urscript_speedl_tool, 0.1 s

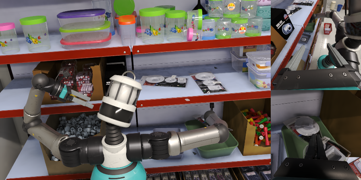R 426 939 1407, 30 64 71, 92 -1 -39, 5. L -248 558 1058, 78 59 21, 31 -8 -95, 80. Camera 1768, -3 43 90, 100 7 0

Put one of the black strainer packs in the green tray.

speedl(in_tool([-0.175, -0.034, 0.137, 0.00, 0.06, 0.01]), a=5) # right
rq_move(246) # right
speedl(in_tool([0.000, 0.000, 0.000, 0.00, 0.00, 0.00]), a=5) # left
rq_move(0) # left
